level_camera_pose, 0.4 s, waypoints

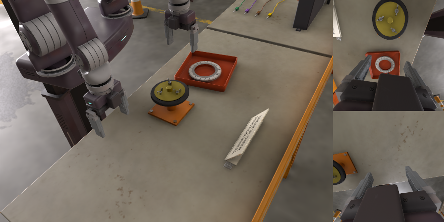R -208 567 565, 0 100 0, -57 0 -82, 94. L 7 526 886, 1 100 -1, -79 1 61, 94. Base. Camera 750, -6 69 72, 100 9 0
R448642391500600500443500418094 L502631472501600499421501561094 B500500500

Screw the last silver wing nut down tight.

L505630475501600500421501561094
